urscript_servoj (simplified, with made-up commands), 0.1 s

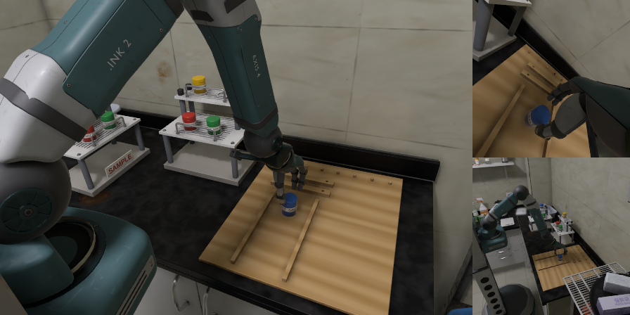R joints 30 46 117 -20 -7, 517 -248 73, -4 -6 -100, 91 -41 -1, 55, tips 15 12 124, 24 83 126, 6 82 125. Torso joints 712. Base. Camera -147 -313 601, 81 24 -53, 25 -97 -6
servoj([0.5174, 0.8026, 2.0469, -0.3504, -0.1207])
rq_move(110)
set_thumb([0.015, 0.012, 0.124])
set_index([0.024, 0.083, 0.126])
set_middle([0.006, 0.082, 0.125])
set_torso([0.712])
set_base([0.000, 0.000, 0.0000])

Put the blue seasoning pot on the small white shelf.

servoj([0.5179, 0.8402, 2.0318, -0.3729, -0.1210])
rq_move(131)
set_thumb([0.015, 0.016, 0.124])
set_index([0.024, 0.078, 0.126])
set_middle([0.006, 0.077, 0.125])
set_base([0.000, 0.000, 0.0002])
